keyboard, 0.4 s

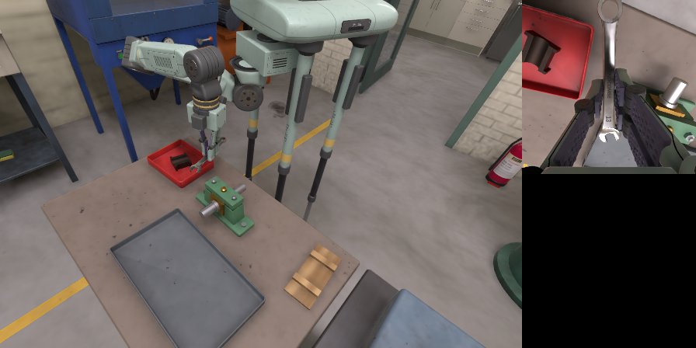R -106 496 607, 0 100 0, 92 0 -40, 13. Base. Camera 620, 6 69 73, 100 -8 0

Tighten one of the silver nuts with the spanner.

> d6 f6 w5 q25 x13
